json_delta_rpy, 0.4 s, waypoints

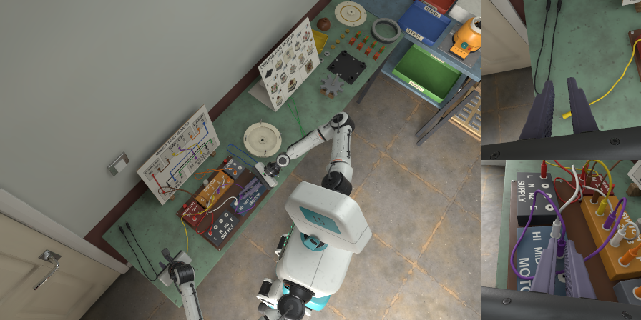R 388 -170 66, 42 72 -55, 86 -50 0, 11. L 548 263 207, 47 -10 -87, -28 -96 -4, 20. Base. Camera 245 379 1825, 12 -37 -92, -91 -41 5

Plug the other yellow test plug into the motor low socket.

{"right": {"position": {"x": -8.5, "y": -20.8, "z": 36.1}, "rotation": {"roll": -0.4, "pitch": 1.6, "yaw": -1.1}, "grip": 0.21}, "left": {"position": {"x": -11.7, "y": -10.5, "z": -36.7}, "rotation": {"roll": 20.4, "pitch": 8.8, "yaw": -11.9}, "grip": 0.18}, "base": {"forward": 0.0, "left": -0.1, "turn_left": 0.0}}
